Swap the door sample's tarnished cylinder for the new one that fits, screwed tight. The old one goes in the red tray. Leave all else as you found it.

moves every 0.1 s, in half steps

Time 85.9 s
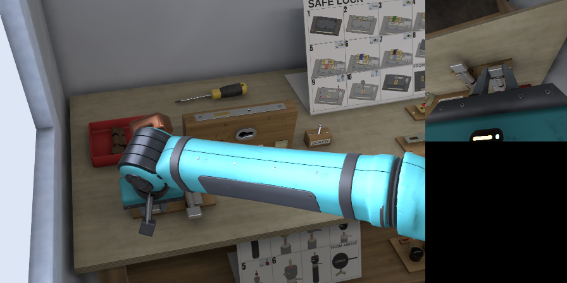C542 R475685405493594533402500480030

R595474532
R610480537
R614482539
R614482539
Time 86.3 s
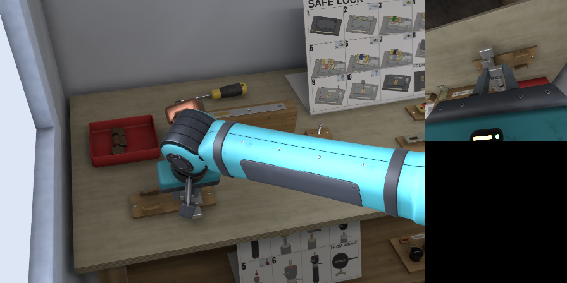C542 R493682412492594533402499479030

R614482539
R612482538
R612482536
R610482537
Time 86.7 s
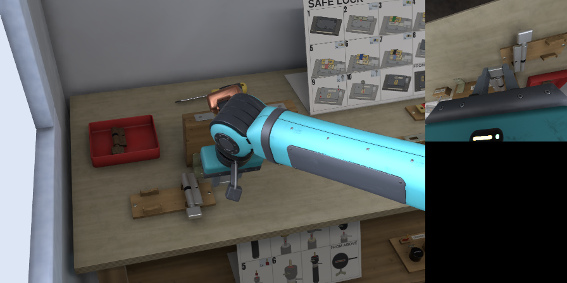C542 R513679419492594533402499479030

R601484538
R572490543
R538496543
R512500532
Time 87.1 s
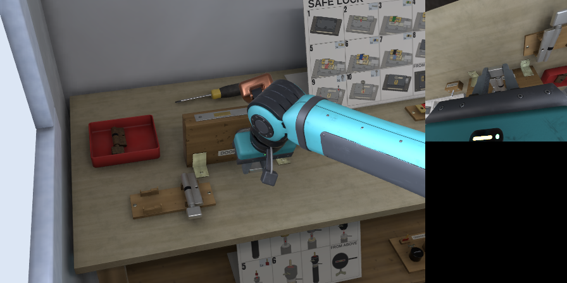C542 R527678426493594533402499479030

hold
R501496503
hold
R501496498502500501500
hold
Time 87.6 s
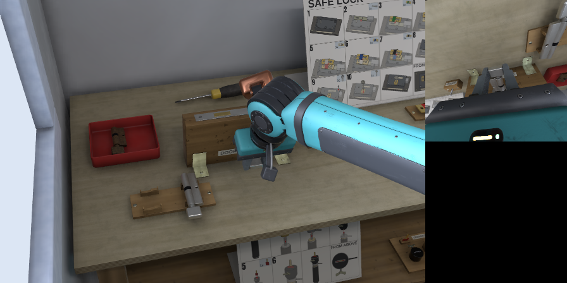C542 R527678428493594533402500480030

hold
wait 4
R501494498
hold
hold
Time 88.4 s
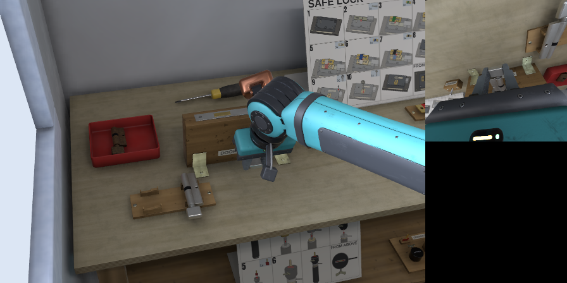C542 R527678428493594534402500479030

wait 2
R499496502
R501496504
R499496508
R499496508
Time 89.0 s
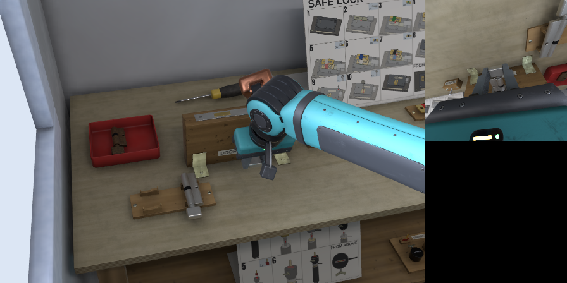C542 R527678429493594534402500479030

R499496510
R499498508
R499496508
R499496508
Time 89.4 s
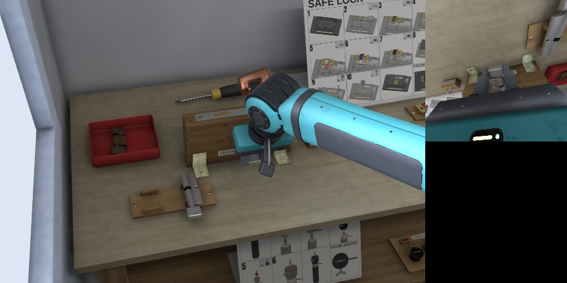C542 R527678431493594534402500479030

hold
hold
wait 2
R499496510
R496496522
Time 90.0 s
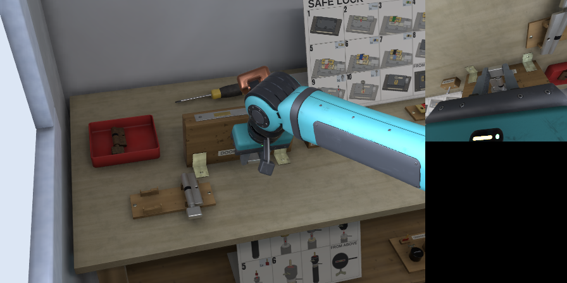C542 R526678432493594534402500479030

R495496532
R494496534
R494496534
R495496532
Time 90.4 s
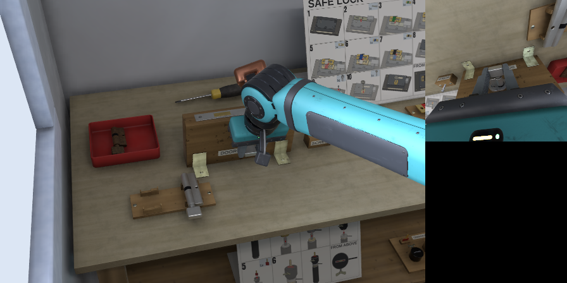C542 R525678438493594533402500479030

R494496530
R495496526
R497496520
R499496515
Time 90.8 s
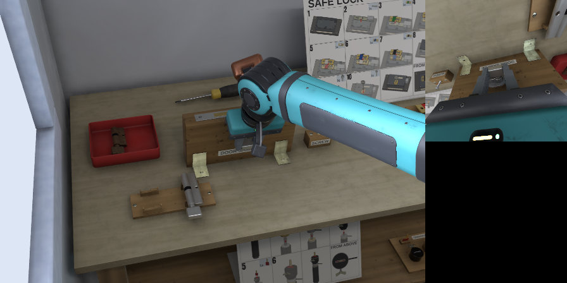C542 R524678444493594533402500479030

R499496508
hold
hold
R501496498502500501500
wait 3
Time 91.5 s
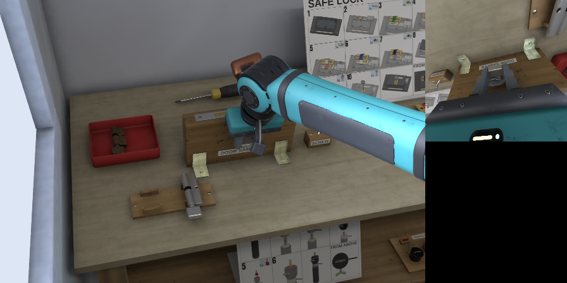C542 R524678444493594533402500480030

R503498499500500500522
hold
hold
R501498498
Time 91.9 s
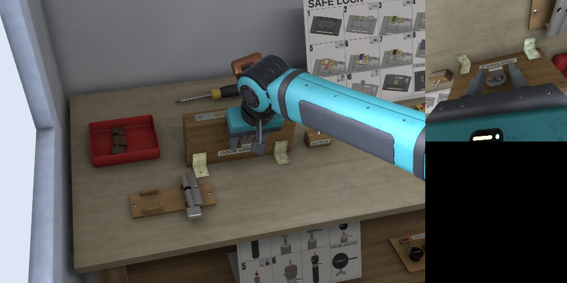C542 R524678444493594533402500480052

R501490496
R501472492
R508456488
R527450489496500499500
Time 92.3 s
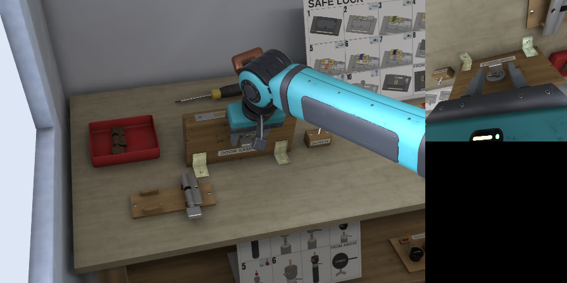C542 R525673443493594533402500480052

R553456494492500497500
R582466504486500497500
R601474509482500496470
R612478513478500496500
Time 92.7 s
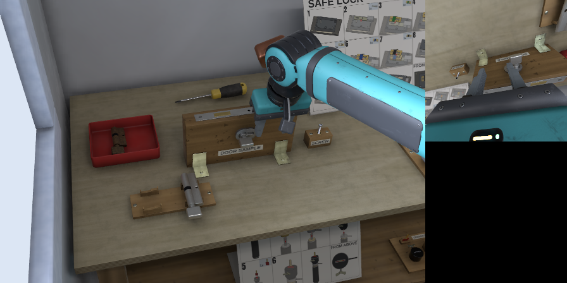C542 R539668444495597525402500479036

R614480515479500494500
R610484520479500494500
R602492530480500495500
R590504545480500495500
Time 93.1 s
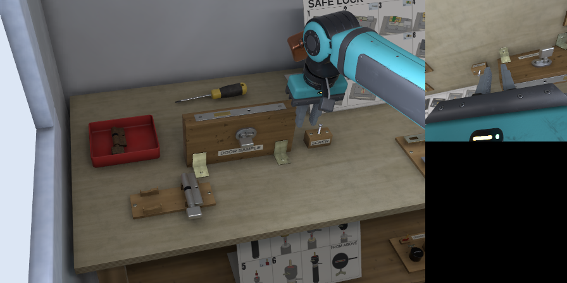C542 R558665449497599512402499479022

R576518561482500496500
R564530576485500495500
R553542578487500495500
R540550565491500497500
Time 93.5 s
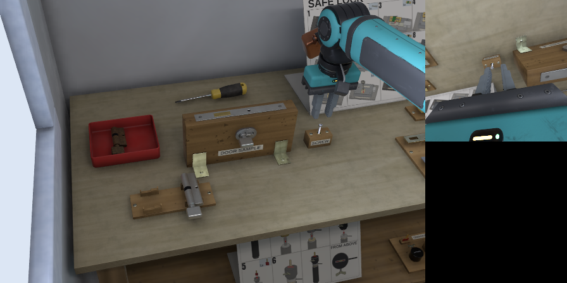C542 R569672462499600502402499479022

R527548544492500497500
R514528520
hold
R501498498
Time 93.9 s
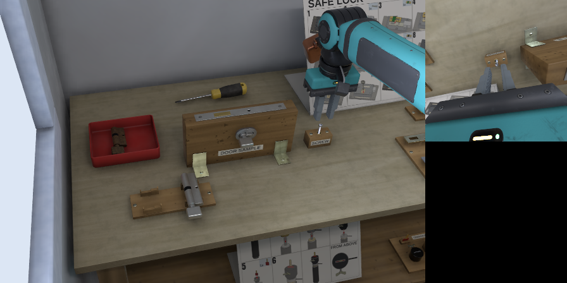C542 R572677466500600499402500479022

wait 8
R499496496
hold
hold
hold
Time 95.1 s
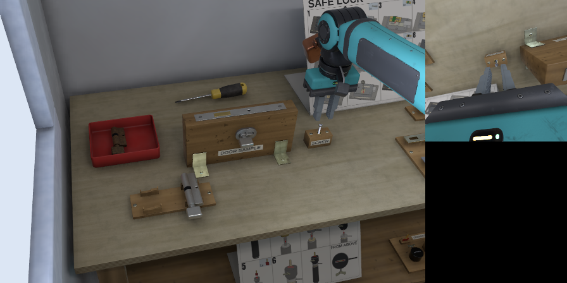C542 R572677466500600500402500479022

R501508498
R501518498
R501524498
R499524496
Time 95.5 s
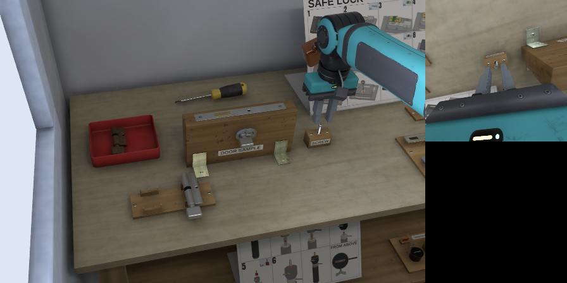C542 R572680466500600500402500479022

R499524496
R499522496
R501512498
hold
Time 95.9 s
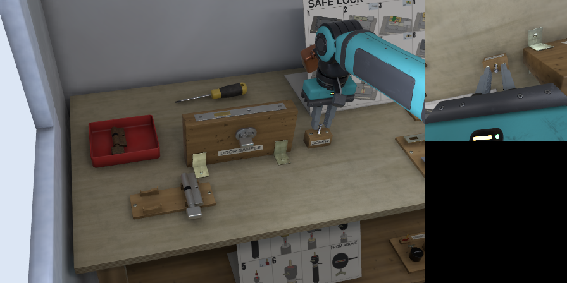C542 R571684466500600500402500479022

hold
R501498498500500500478
hold
hold
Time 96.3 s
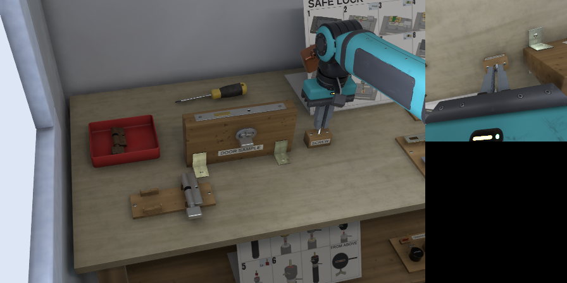C542 R571684466500600500402500479008

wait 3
R501474498
R499450497502496501500
R499428497502480501500
R495420496500458500500
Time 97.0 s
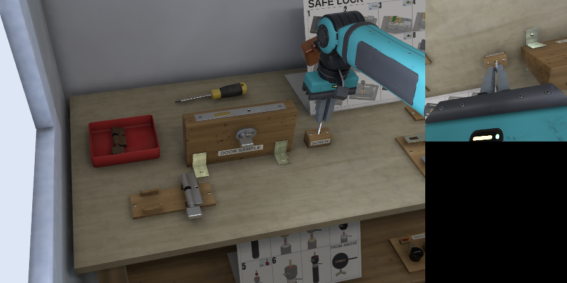C542 R571677466500600500403500476008

R493414495500428500500
R491410495500404500500
R491408495500390500500
R489408494500386500500
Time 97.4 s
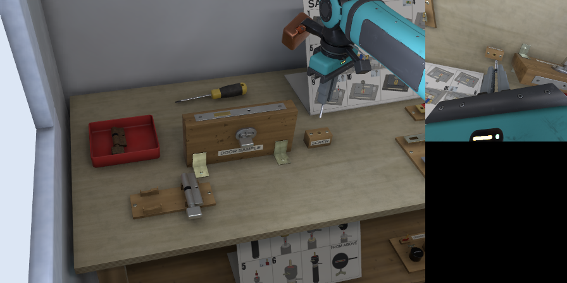C542 R570662466500600500429500430008

R481416493500386500500
R471428492500386500500
R451450489498386499500
R431470484498386499500
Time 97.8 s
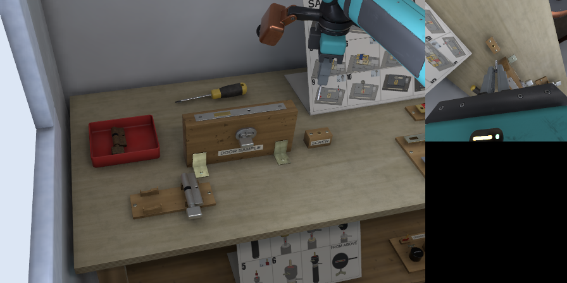C542 R565649465500600501493501400008

R413486482498386499500
R406494479499386502500
R402498478499386502500
R402500478499386502500
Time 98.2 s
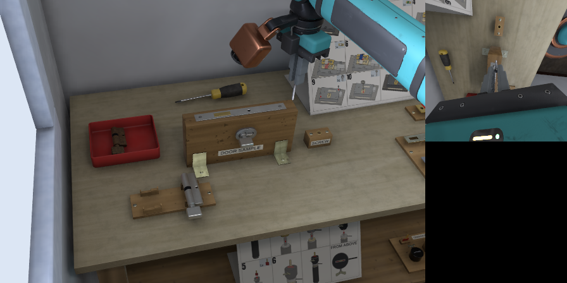C542 R548647462500600501561501420008

R402498478498386499500
R406498479498386499500
R414504480500388500500
R430508483500398500500
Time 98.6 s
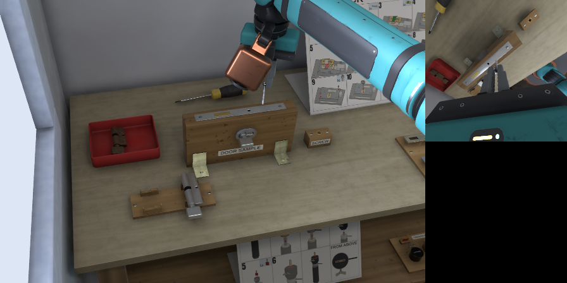C542 R531648458500600500598500480008

R455504488500432500500
R481500493500468500500
hold
hold
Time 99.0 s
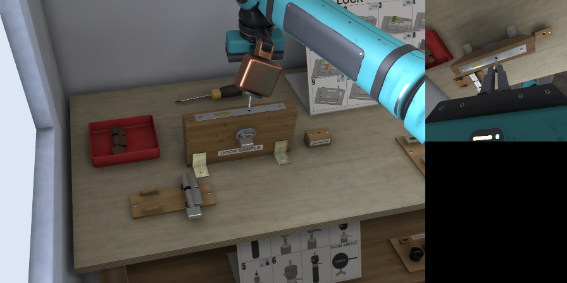C542 R526649457500600500599500510008

hold
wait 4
R501500498
R500502500
R501506503
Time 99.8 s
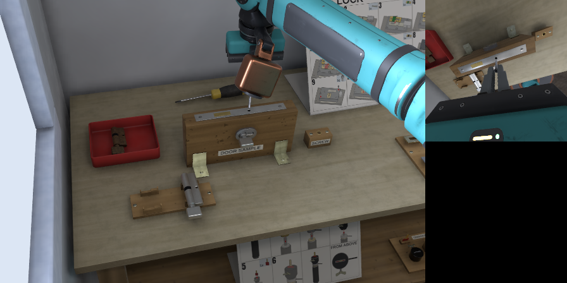C542 R526649457500600500600500510008

R501508503
R501508503499500502500
R500508500
R500508500
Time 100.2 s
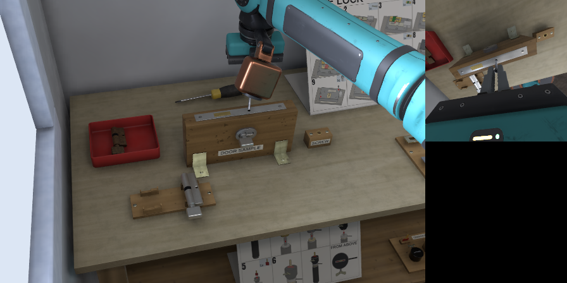C542 R526651458499600500600501510008

R501508498
R501506498
hold
hold
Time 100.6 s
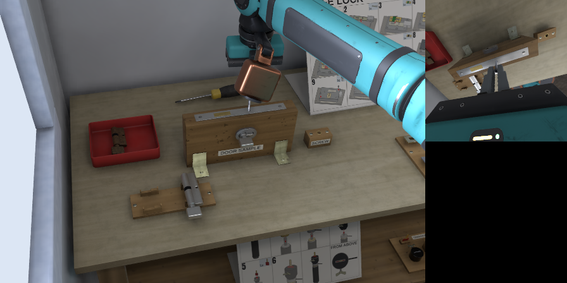C542 R526653458499600500600501510008

hold
R501512496
R501524496
R499534496
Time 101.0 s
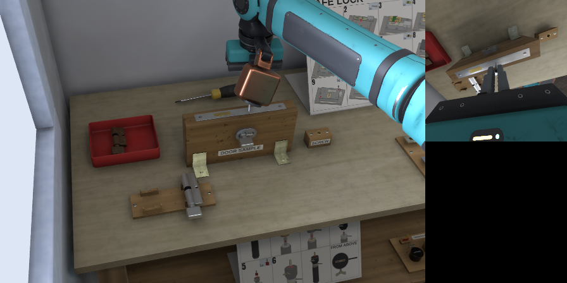C542 R526656458499600500600501510008

R499534496
R499536496
R501532496
R501524496
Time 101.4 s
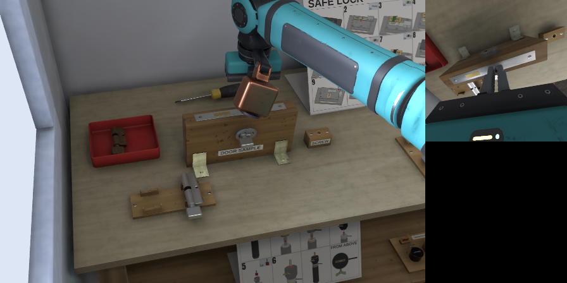C542 R526663458499600500600501510008

R501516496
hold
hold
hold
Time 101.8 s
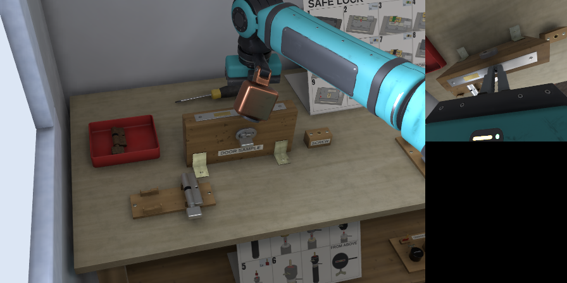C542 R526664458499600500600500510008

R499498496498546499500
R499498496498590499500
R499498497500622500500
R499498497500628500500
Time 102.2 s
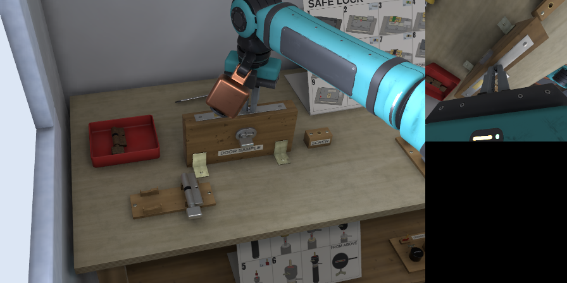C542 R526664458500600500591500458008

R499498497502630501500
R499498497502630501500
R499498497502630501500
R499498497501630503500
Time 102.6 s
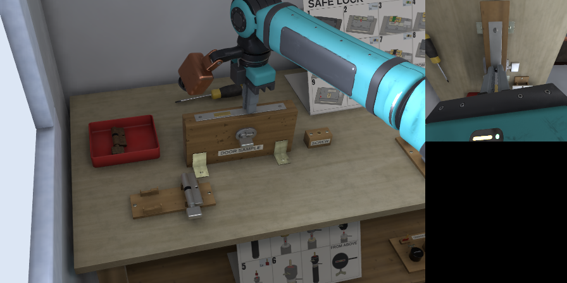C542 R526664458501600499532499405008

R499498497501630503500
R499498497502630501500
R499498497502630501500
R499498497502630501500
